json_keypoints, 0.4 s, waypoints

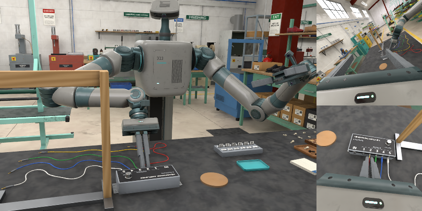R 643 -312 33, 65 -8 -75, -12 -99 0, 6. L 681 155 318, 23 -97 -7, -89 -18 -42, 128. Camera 1429 -586 439, -90 36 -23, 37 93 2
{"right": {"points": [564.7, -302.5, 123.9, 644.4, -299.7, 33.4, 641.3, -325.2, 33.5]}, "left": {"points": [653.5, 271.0, 326.5, 615.3, 141.2, 287.0, 747.0, 168.0, 348.9]}}

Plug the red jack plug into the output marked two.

{"right": {"points": [569.3, -302.5, 124.2, 648.4, -302.5, 33.4, 645.9, -322.4, 33.5]}, "left": {"points": [653.5, 270.9, 326.4, 615.3, 141.1, 286.9, 747.0, 167.9, 348.9]}}
